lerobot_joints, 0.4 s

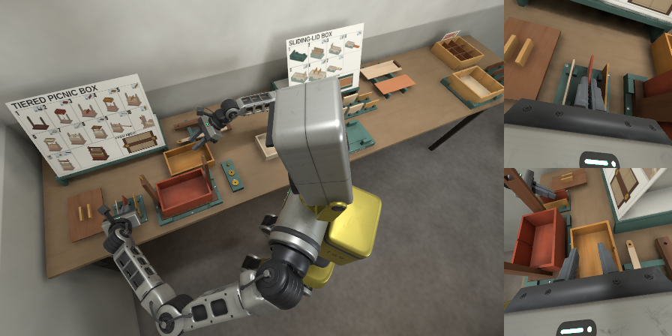R joints 60 54 -67 103 -101 40 -8, 535 -129 136, 49 61 -62, 78 -62 0, 36. L joints 50 38 -52 68 -97 41 -33, 644 203 49, 59 -51 -63, -66 -75 0, 3. Torso joints 417. Base. Camera 122 300 958, 16 -46 -87, -90 -43 6
{"right_j1.pos": 60.0, "right_j2.pos": 53.6, "right_j3.pos": -67.2, "right_j4.pos": 103.5, "right_j5.pos": -100.9, "right_j6.pos": 40.5, "right_j7.pos": -8.3, "right_grip.pos": 32, "left_j1.pos": 50.3, "left_j2.pos": 38.0, "left_j3.pos": -52.4, "left_j4.pos": 67.7, "left_j5.pos": -96.7, "left_j6.pos": 41.0, "left_j7.pos": -32.9, "left_grip.pos": 3, "t1.pos": 416.7, "forward.pos": 0.0, "left.pos": 0.0, "turn_left.pos": 0.0}

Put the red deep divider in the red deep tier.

{"right_j1.pos": 60.0, "right_j2.pos": 53.6, "right_j3.pos": -67.2, "right_j4.pos": 103.5, "right_j5.pos": -100.9, "right_j6.pos": 40.5, "right_j7.pos": -8.3, "right_grip.pos": 32, "left_j1.pos": 50.8, "left_j2.pos": 38.4, "left_j3.pos": -52.6, "left_j4.pos": 68.6, "left_j5.pos": -97.3, "left_j6.pos": 41.4, "left_j7.pos": -31.5, "left_grip.pos": 0, "t1.pos": 416.7, "forward.pos": 0.0, "left.pos": -0.1, "turn_left.pos": 0.0}
